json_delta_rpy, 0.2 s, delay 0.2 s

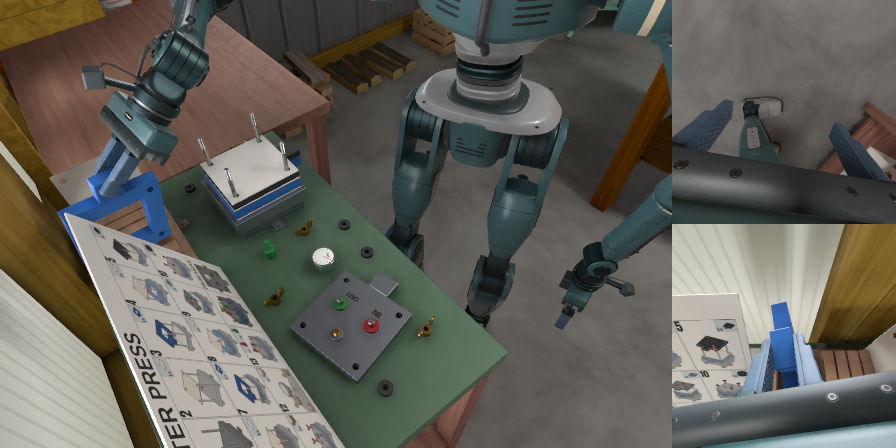R 606 -411 1106, 72 -35 -60, -32 -93 15, 22. L 97 328 495, -1 -1 -100, 99 -17 -1, 110. Camera 853 134 1533, -55 -35 -75, -46 88 -7

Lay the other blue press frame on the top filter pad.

{"right": {"position": {"x": -9.9, "y": -0.6, "z": 8.4}, "rotation": {"roll": -6.4, "pitch": -1.4, "yaw": 4.7}, "grip": 0.00}}
